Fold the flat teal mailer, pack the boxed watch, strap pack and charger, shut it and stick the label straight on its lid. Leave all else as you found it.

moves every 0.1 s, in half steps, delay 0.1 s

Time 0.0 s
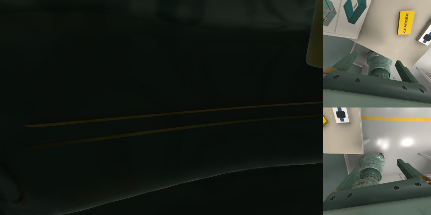C516 R541546345500600500597501525110e611507354 L459555350500600500597500524110e400506308

hold
R501496497 L501494497
R501486497e503478494 L501484497e503470494
R501472497e505460485 L501472497e506450487
R501460497503500501500e505448481 L501460497503500501500e509440483
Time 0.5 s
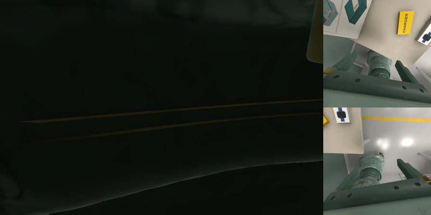C516 R541543345500600499597501525110e612506353 L459553350500600500597500524110e400504308

R501454497e506442478 L501454497e511436482
R501448497e504438479 L499446498e511432482
R502442499e502436480 L500442500e512432484
R500454500e503450485 L500454500e509448488
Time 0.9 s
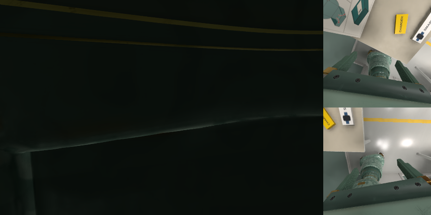C516 R541533345499600500597501525110e613493349 L460542349500600501597500524110e402489304

R499462498e502458487 L501462497e507456489
R499462498e501454486 L500460500e507454489
R502454499e503448485 L500456500e510448490
R502458499e501452486 L501458497e508452491
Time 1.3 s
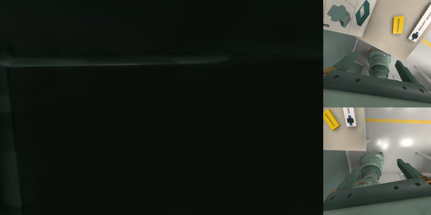C516 R541523345499600500597501525110e613482346 L460533349500600501597500524110e405478301

R500456500e501452486 L499456498e507452489
R500462500e500456488 L500462500e507458492
R500462500e500456488 L500462500e508456493
R500458500500500500500e500452488 L500458500e509452492
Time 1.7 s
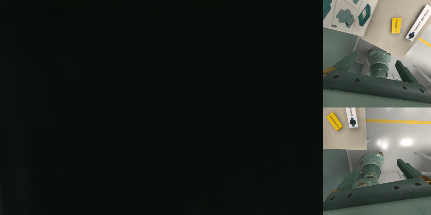C516 R541514345499600500597501525110e613472343 L460524349500600501597500524110e406468299

R501456497e500450488 L500456500e509450492
R499454498e500448488 L500454500e509450492
R498456501e500448488 L500458500e509450492
R501464502500500500500e501454490 L500466500e508458493
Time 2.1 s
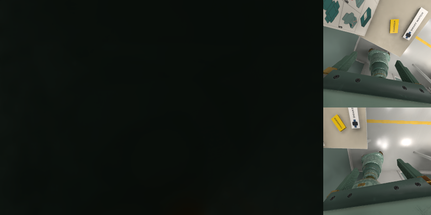C516 R541505345499600500597501525110e613461340 L460514349500600501597500524110e409457298

R500476500e500464493 L500476500499500498500e505466497
R500488500e500478496 L500488500
hold
hold
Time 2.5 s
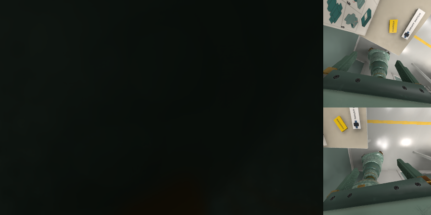C516 R541501345500600500597500525110e613453338 L460511349500600500597500524110e410450297

R500496500500500500500
hold
hold
hold
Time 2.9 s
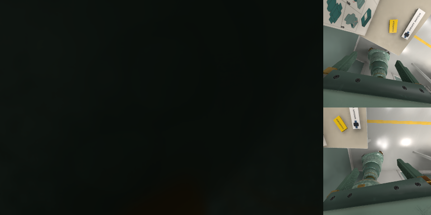C516 R541501345500600500597500525110e613453338 L460510350500600500597499524110e410450297

R495500496497502502500
R492504491494506506500
R486506483490508510500e506506499
R478508478485512513500e506506499
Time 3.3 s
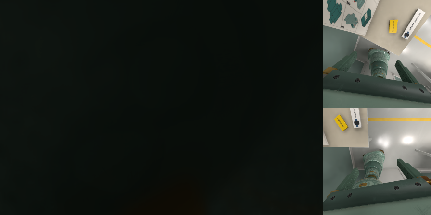C516 R540501344497600497598504522110e613454339 L460510350500600500597499524110e410450297

R471506473481518515500e503508501
R464506465476524518500e505516501
R458502459469528522500e509516499
R452498454461534525500e511520498
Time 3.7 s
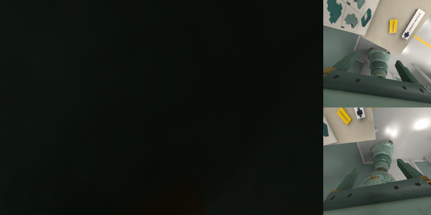C516 R533503337483597482598519505110e614456339 L460510350500600500597499524110e410450297

R445488453455540526500e510522501
R438478453448548525500e509524499
R434466457439554526500e512526497
R432454466429560525500e514530496
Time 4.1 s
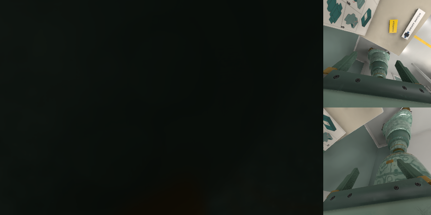C516 R520499328456581460589530465110e616460339 L460510350500600500597499524110e410450297

R431444480420566521500e516530495
R431432500409570518500e511530496
R437430523400572514500e513532495
R446432550390574510500e517532493
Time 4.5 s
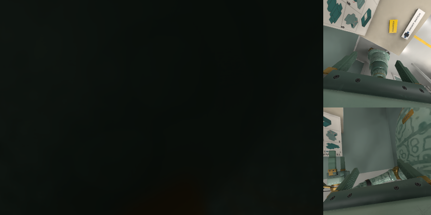C516 R505487325424543451555501416110e618466338 L460510350500600500597499524110e410450297

R457440578382576508500e516532491
R471458602377576506500e519534489
R487482621371576505500
R505514633369576504500
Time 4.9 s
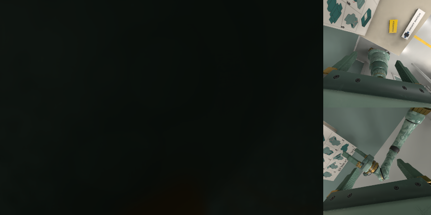C516 R497476344402506480509428432110e621472337 L460510350500600500597499524110e410450297

R523546637369576504500
R542578628369576504500
R560608613370576503500
R574630589375576503500
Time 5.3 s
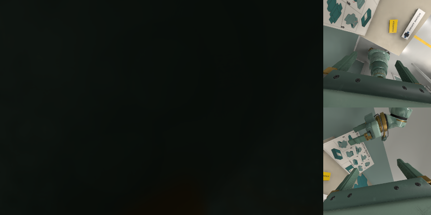C516 R503488372405510531498403524110e624478334 L460510350500600500597499524110e410450297

R584644562380576500500
R591652530388574498500
R598652501397574493500
R599642475403572489500
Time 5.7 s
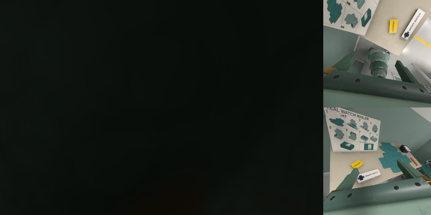C516 R522520383430549552531455584110e628484331 L460510350500600500597499524110e410450297

R596628454413568485500
R593612437423562482500e509514488
R587594427431556480500e508520486
R577576426440550479500e507514489
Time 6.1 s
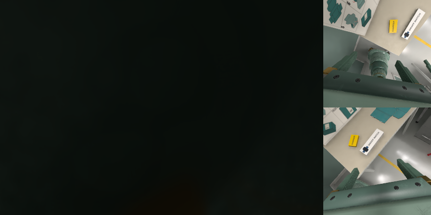C516 R542546373461584537569501572110e630486328 L460510350501600500597499524110e410450297

R568560426449544479500e505508493
R561546430456538479500e505508493
R552534438461530481500e504506495
R542524448469524483500e502506496
